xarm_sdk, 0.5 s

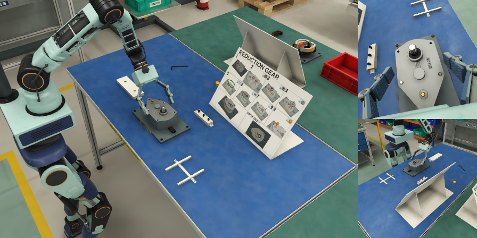R 455 -148 80, 0 -70 -71, -100 -1 1, 118. Base. Camera -128 -1152 1057, 42 61 -67, 82 -57 -1
arm.set_servo_cartesian([455.0, -148.3, 80.3, 179.2, -44.4, -88.8])
arm.set_gripper_position(728)
base.move(0.0, 0.0, 0.0)

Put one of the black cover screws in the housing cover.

arm.set_servo_cartesian([475.1, -139.0, 116.8, 179.0, -41.0, -88.3])
arm.set_gripper_position(487)
